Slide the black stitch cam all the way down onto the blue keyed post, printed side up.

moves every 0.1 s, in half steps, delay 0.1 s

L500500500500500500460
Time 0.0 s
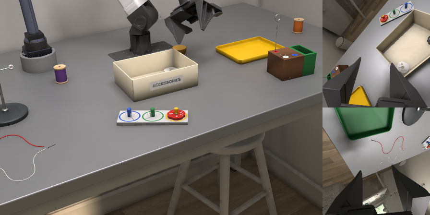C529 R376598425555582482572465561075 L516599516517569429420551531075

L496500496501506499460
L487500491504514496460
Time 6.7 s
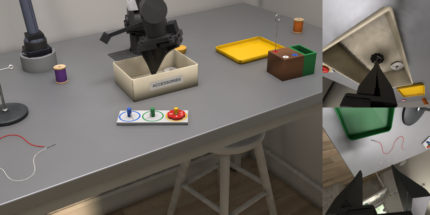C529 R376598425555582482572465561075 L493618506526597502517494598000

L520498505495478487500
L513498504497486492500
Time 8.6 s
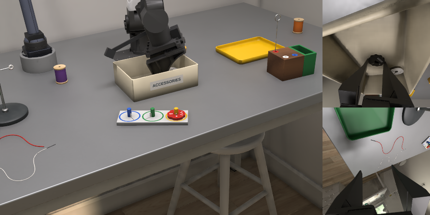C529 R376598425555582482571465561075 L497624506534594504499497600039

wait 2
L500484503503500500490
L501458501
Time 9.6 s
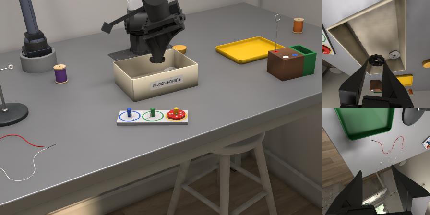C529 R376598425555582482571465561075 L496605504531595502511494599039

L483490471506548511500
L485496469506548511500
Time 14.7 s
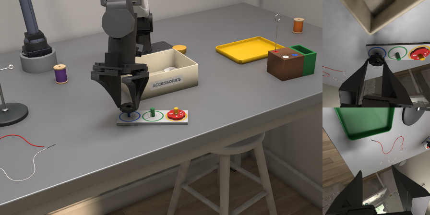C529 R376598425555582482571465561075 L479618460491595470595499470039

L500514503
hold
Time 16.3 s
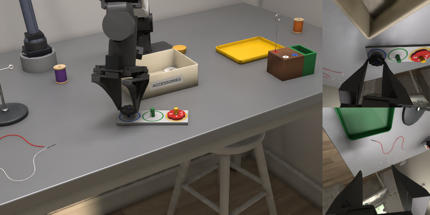C529 R376598425555582482571465561075 L479620460491595469595499470039

L500526503
L500520503
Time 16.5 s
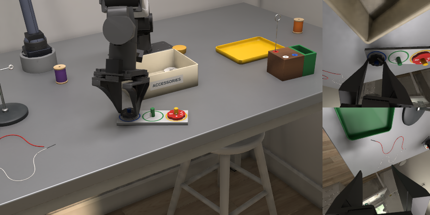C529 R376598425555582482572465561075 L479622460491595469595499470039

hold
hold
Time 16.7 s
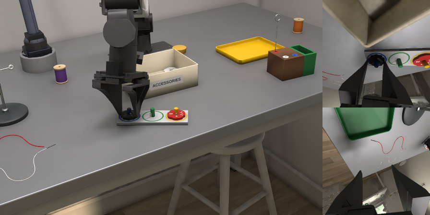C529 R376598425555582482571465561075 L479623460491595469595499470039

L500508503501500501513
hold
L499508504
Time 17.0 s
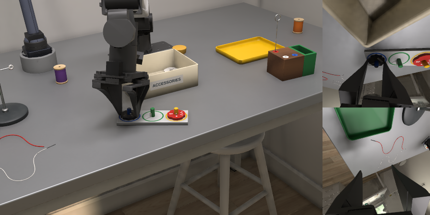C529 R376598425555582482572465561075 L479623460491595469596499470052

L500504503
L501490501
L500472500
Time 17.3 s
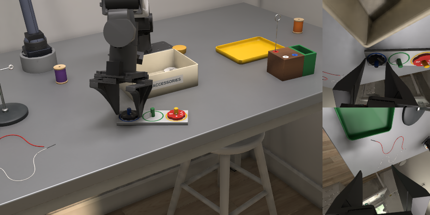C529 R376598425555582482571465561075 L479623460491595469595499470052

L500448500
L500426503
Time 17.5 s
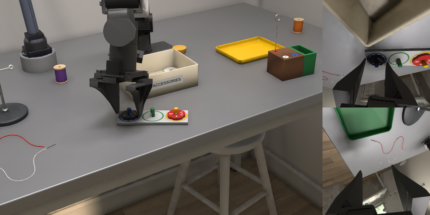C529 R376598425555582482572465561075 L479621460491595470595500470052

L501414517
L501412531
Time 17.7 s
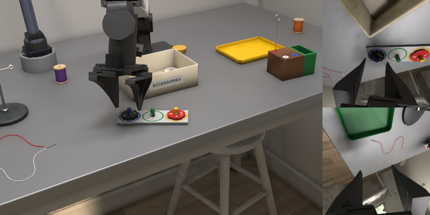C529 R376598425555582482572465561075 L479617461491595471595500470052

L502424542
L500440541
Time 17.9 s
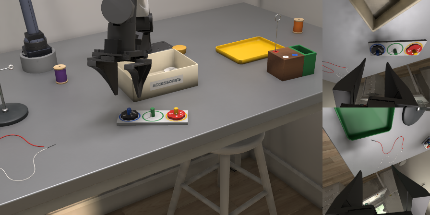C529 R376598425555582482572465561075 L479608464491595470595500470052

L500462530
hold
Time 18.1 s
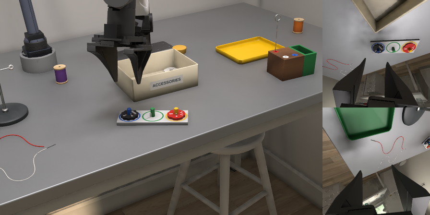C529 R376598425555582482571465561075 L479603467491595470595500470052

hold
hold
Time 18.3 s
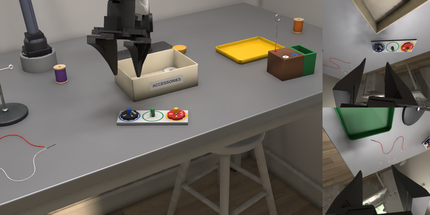C529 R376598425555582482571465561075 L479602468491595470595500470052

hold
hold
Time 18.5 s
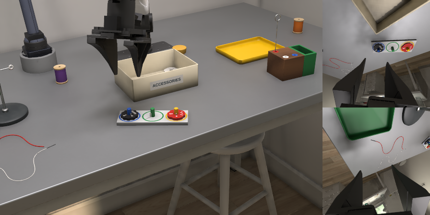C529 R376598425555582482571465561075 L479602468491595470595500470052

hold
hold
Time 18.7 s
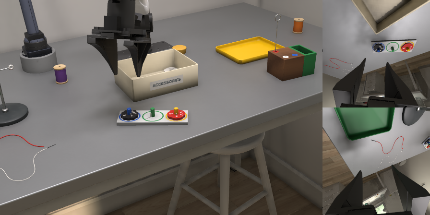C529 R376598425555582482571465561075 L479602468491595470595500470052

hold
hold
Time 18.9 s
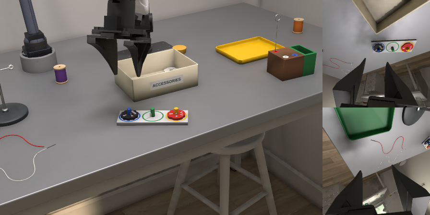C529 R376598425555582482571465561075 L479602468491595470595500470052

hold
hold
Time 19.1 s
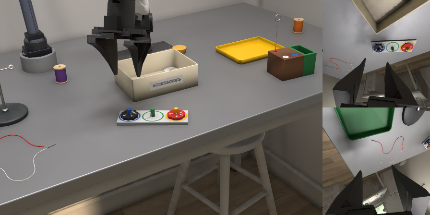C529 R376598425555582482571465561075 L479602468491595470595500470052

done
